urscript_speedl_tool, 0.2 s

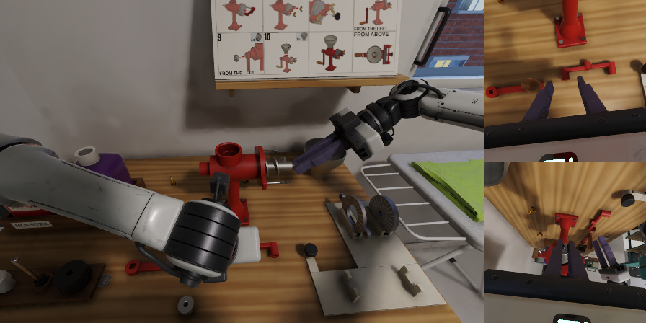R 137 322 398, -78 62 -7, 9 0 -100, 12. L -43 423 230, -2 91 42, 100 -1 7, 52. Base. Head -6 38. Camera 479, 0 61 79, 100 0 0

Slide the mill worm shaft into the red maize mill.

speedl(in_tool([-0.026, -0.002, 0.017, 0.00, 0.00, 0.00]), a=5) # right
rq_move(255) # right
speedl(in_tool([0.000, 0.000, 0.000, 0.00, 0.00, 0.00]), a=5) # left
rq_move(151) # left
set_base([0.000, 0.000, 0.00])
set_head([0.00, 0.00])
